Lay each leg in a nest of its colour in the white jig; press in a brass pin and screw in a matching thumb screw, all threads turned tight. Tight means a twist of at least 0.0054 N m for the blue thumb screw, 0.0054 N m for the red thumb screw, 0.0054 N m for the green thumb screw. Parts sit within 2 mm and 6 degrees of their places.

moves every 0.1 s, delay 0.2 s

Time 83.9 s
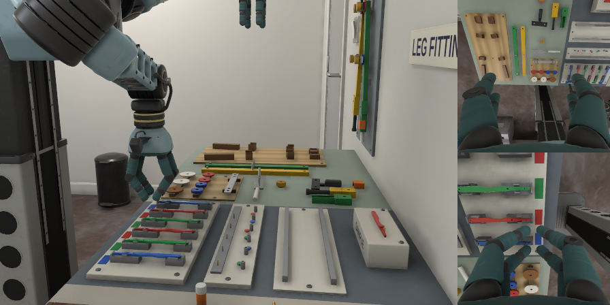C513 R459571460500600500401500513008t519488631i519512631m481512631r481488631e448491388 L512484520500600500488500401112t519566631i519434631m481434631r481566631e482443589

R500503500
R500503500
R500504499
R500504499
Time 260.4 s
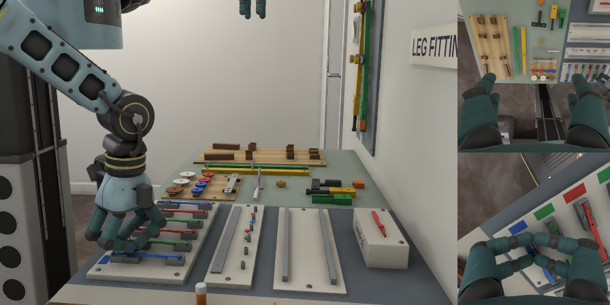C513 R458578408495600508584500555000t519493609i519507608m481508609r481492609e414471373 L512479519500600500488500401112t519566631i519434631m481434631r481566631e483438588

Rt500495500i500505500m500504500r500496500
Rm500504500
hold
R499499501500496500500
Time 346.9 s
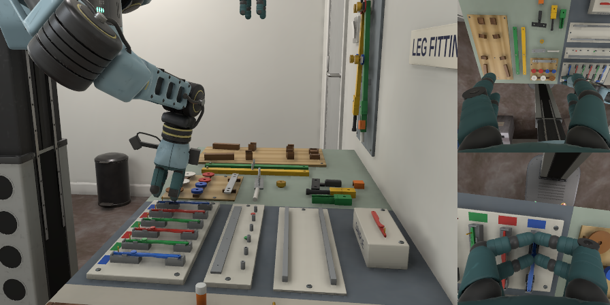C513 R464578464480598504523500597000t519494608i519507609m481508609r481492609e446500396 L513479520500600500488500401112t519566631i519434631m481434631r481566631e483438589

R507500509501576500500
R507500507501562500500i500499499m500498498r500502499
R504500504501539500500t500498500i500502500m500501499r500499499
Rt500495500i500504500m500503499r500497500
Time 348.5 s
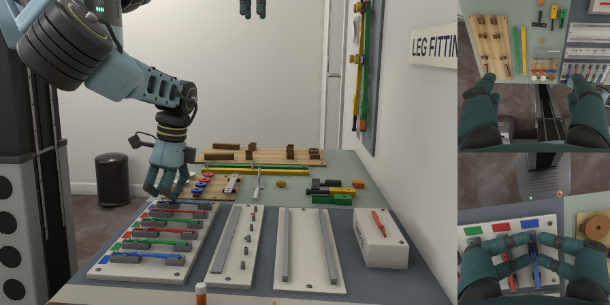C513 R464577463486599501503499600008t519488609i519512609m481512609r481488609e446498395 L513479520500600500488500401112t519566631i519434631m481434631r481566631e483438589

R505503490501425497500
R505502492501438498500
R503501495501462498500
R501500498500483499500
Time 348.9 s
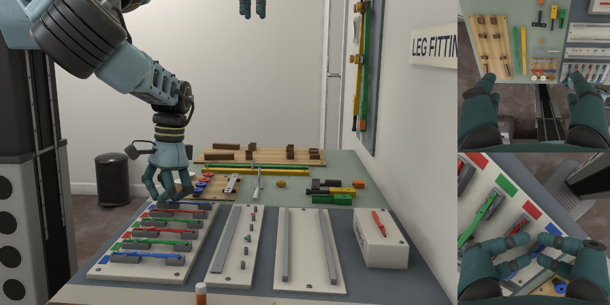C513 R466578459493600493427500568008t519488609i519512609m481512609r481488609e450494395 L513479520500600500488500401112t519566631i519434631m481434631r481566631e483438589

hold
hold
hold
Rt500505499i500495500m500495500r500505500
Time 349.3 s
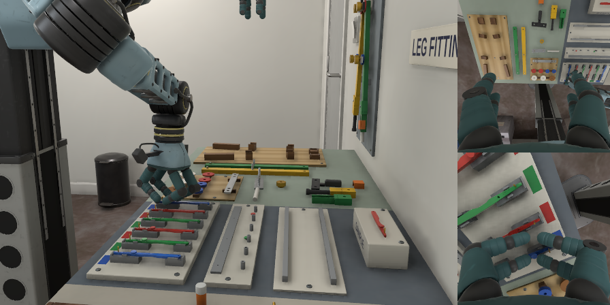C513 R466578459495600493417500556008t519488609i519512609m481512609r481488609e451493395 L513479520500600500488500401112t519566631i519434631m481434631r481566631e483438589

hold
Rt500505500m500495500
R498500501501504500500t500505500i500495500m500495500r500505500
R496500503501525500500t500500499i500499499m500499499r500501499e497503499
R494501506500548500500t500500499i500499499m500498498r500502498
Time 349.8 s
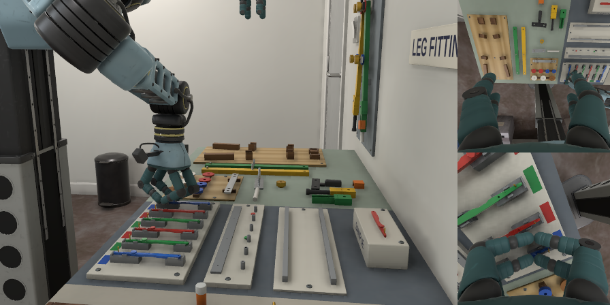C513 R466578459495600493418500557000t519493609i519508609m481508609r481492609e451493395 L513479520500600500488500401112t519566631i519434631m481434631r481566631e483438589

R493501509500565500500i500499498
R494500511500572500500
R496500512500574500500
R499500512500575500500
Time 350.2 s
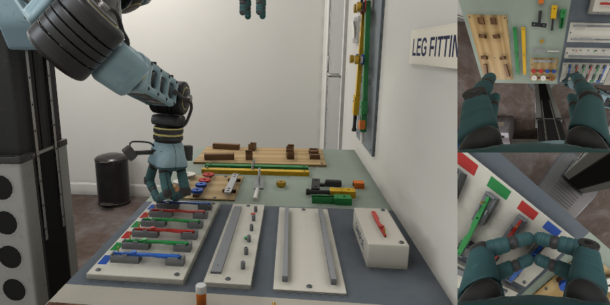C513 R464578462492600497469500595000t519493608i519507608m481508609r481492609e447497395 L513479520500600500488500401112t519566631i519434631m481434631r481566631e483438588

R502500512500575500500e486514502
R504500511500575500500e486513502
R507500510501575500500e485513502
R508500508501571500500e484513503
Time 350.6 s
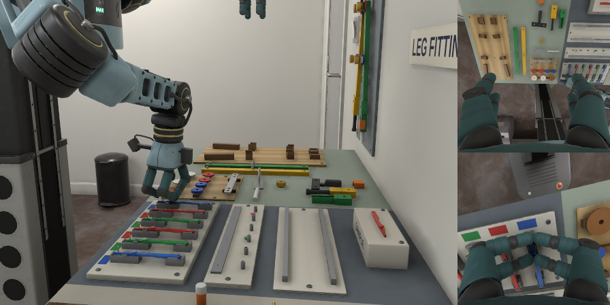C513 R465578466493600504553500585000t519493608i519507608m481508609r481492609e442502395 L513479520500600500488500401112t519566631i519434631m481434631r481566631e483438588

R506500505501551500500t500499500i500501500m500500499r500501499e489509502
Rt500497501i500503501m500502500r500498500
Rt500495501i500505501m500504500r500496500
R499500500
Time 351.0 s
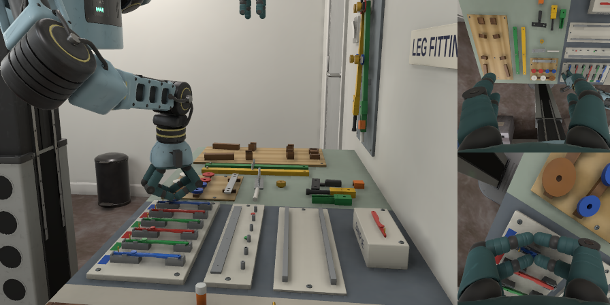C513 R467578468496600509594500535000t519492609i519508608m481508608r481492608e438506396 L512479520500600500488500401112t519566631i519434631m481434631r481566631e483438588

hold
R498500500500496500500
R495498498500476500500
R492497496500452500500
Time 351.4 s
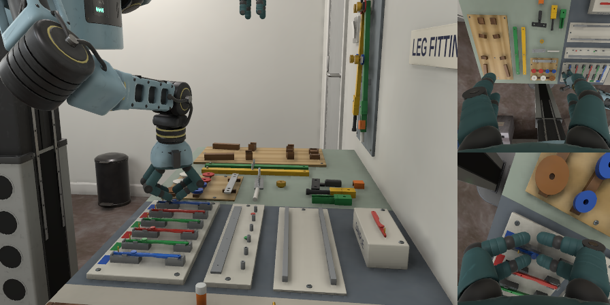C513 R467579468496600509593500536008t519488609i519512609m481512609r481488609e438506396 L513479520500600500488500401112t519566631i519434631m481434631r481566631e483438588

R492497493500435499500
R492498491500428500500
R494498489499426500500
R496499488499425500500
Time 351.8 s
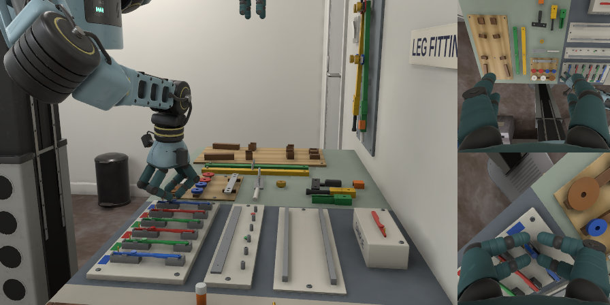C513 R465578466493600505555499584008t519488609i519512609m481512609r481488609e442502395 L513479520500600500488500401112t519566631i519434631m481434631r481566631e483438588

R499500488500425500500e519483500
R501501488500425500500
R504502488500425500500
R505502490499429500500t500505500i500495500m500495500r500505500
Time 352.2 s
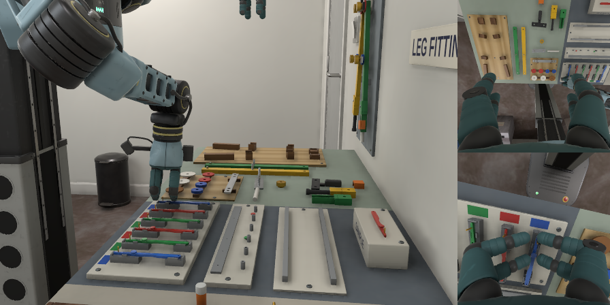C513 R464578462492600498470500595008t519488609i519512609m481512609r481488609e447497394 L513479520500600500488500401112t519566631i519434631m481434631r481566631e483438588

R504501494499450500500
R502500497499473500500t500505500i500495500
Rt500505500i500495500m500495500r500505500
R499500499500498500500t500502499i500498499m500498499r500502499
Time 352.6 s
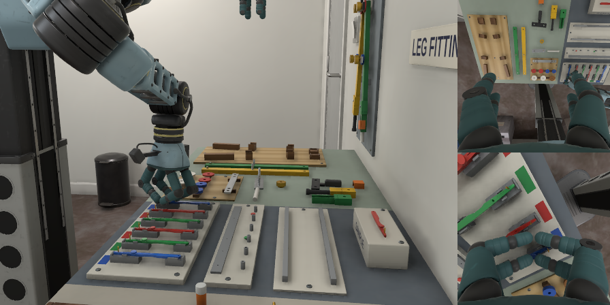C513 R466578459495600493419500558000t519492609i519508609m481508609r481492609e451493395 L513479520500600500488500401112t519566631i519434631m481434631r481566631e483438588

Rt500501498i500498498m500498498
R498501500500505500500
R496500503500525500500
R494500506500548500500
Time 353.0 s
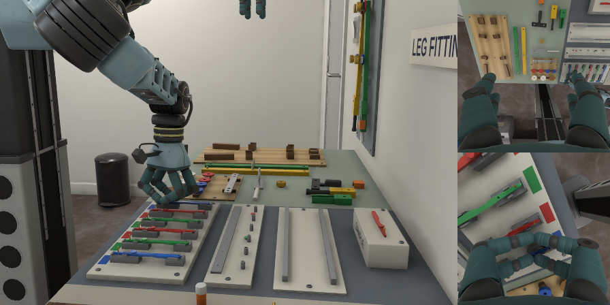C513 R466578459495600493420500559000t519494609i519507609m481508609r481492609e451493395 L513479520500600500488500401112t519566631i519434631m481434631r481566631e483438589

R493500509500565500500e488513500
R494500511500572500500e487513500
R497500512500574500500
R499500512500575500500
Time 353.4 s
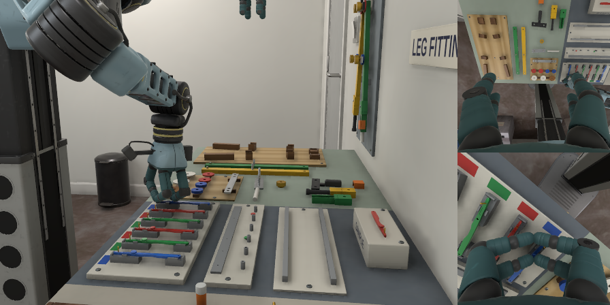C513 R464578461492600497469500595000t519493608i519507608m481508609r481492609e447497395 L512479520500600500488500401112t519566631i519434631m481434631r481566631e483438589

R502500512501575500500
R504500511501575500500
R507500509500575500500
R507500507500571500500
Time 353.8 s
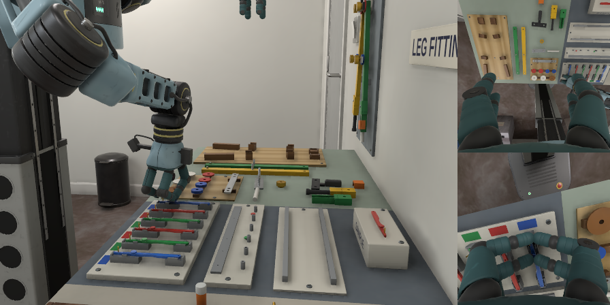C513 R465578466493600505554500584000t519493608i519507608m481508609r481492609e442502395 L513479520500600500488500401112t519566631i519434631m481434631r481566631e483438589

R506500505500550500500t500499500i500500499m500499499r500501499e491508502
Rt500497500i500503500m500502500r500498500
R500500501500509499500t500495500i500505500m500504500r500496500
Ri500505501
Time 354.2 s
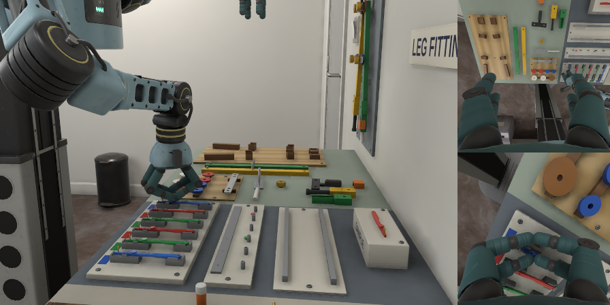C513 R467578468496600508594501535000t519492609i519507608m481508609r481492609e438506396 L513479520500600500488500401112t519566631i519434631m481434631r481566631e483438589

Rt500497501
R498499500500496500500
R496498498500476500500
R493497496500452500500
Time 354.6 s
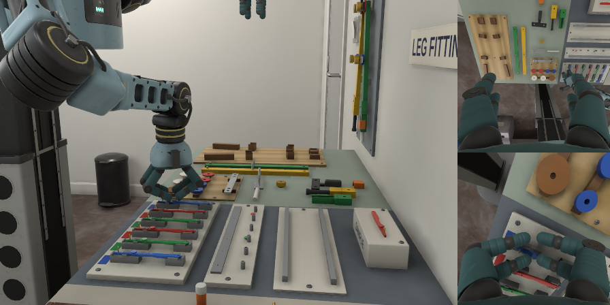C513 R467578468497600508594500534007t519488609i519512609m481512609r481488609e438506396 L513479520500600500488500401112t519566631i519434631m481434631r481566631e483438588

R492497493500435500500
R492498491500428500500
R493499489500426500500
R496499488500425500500e518483498
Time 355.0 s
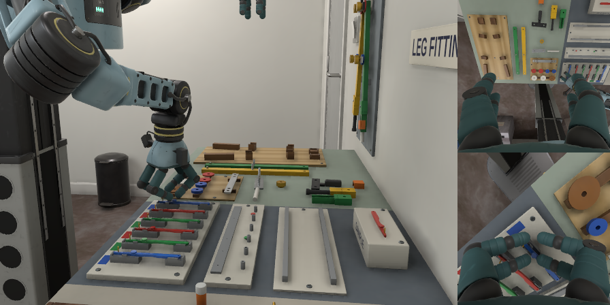C513 R465578466493600505555500584008t519488609i519512609m481512609r481488609e441502395 L513479520500600500488500401112t519566631i519434631m481434631r481566631e483438588

R499500488500425500500
R501501488499425501500
R504502489499426501500
R506502490499429500500
